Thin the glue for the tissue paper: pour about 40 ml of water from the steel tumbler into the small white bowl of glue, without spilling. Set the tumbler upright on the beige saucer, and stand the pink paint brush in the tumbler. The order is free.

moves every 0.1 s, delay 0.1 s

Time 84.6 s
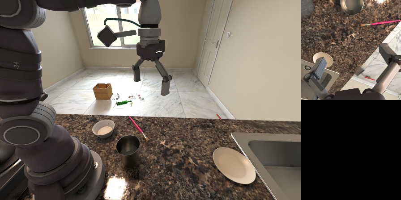C533 R499533315500600500433500574092e456493296

hold
R499501500500502499500
R498504500500505499500
R495508500500512497500
R492512500499519496500
R489517500499526494500
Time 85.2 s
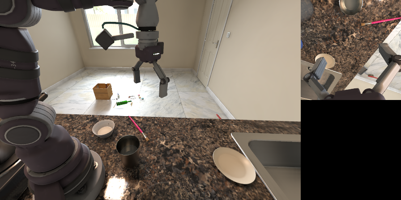C533 R498535315502600500439501579092e455493295

R487521499499532492500
R485524498498536491500
R485525497498538490500
R484525497498539490500
R484525498498539490500
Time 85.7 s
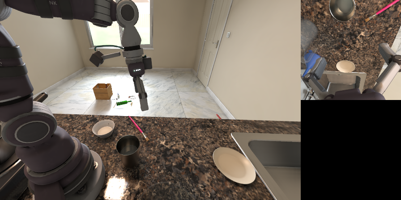C533 R493543315512599495481508598092e448491293

R484525498499538490500
R484525498499539490500
R484525498499539490500
R484526499499539491500
R483526499499539491500
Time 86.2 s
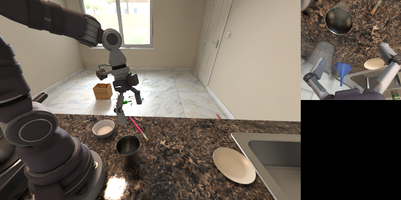C533 R486554314520597483536509593092e445491292

R483526499499539491500
R484524498499537491500
R486522498499534491500
R489517499499528493500
R491513499499521495500
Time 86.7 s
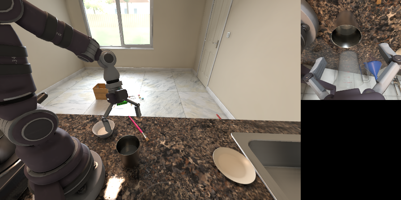C533 R480564314520594471577503563092e447492297

R495508500500513497500
R497504500
hold
hold
hold
